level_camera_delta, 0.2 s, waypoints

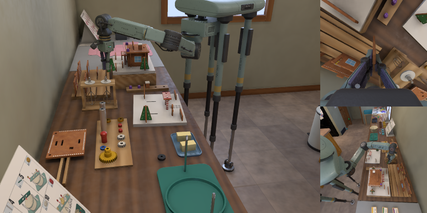R -290 511 1511, -1 100 0, 66 1 -75, 3. Base. Camera 678, 0 45 89, 100 -1 0

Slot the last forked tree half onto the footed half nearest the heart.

R540499476500519499497 B500500500
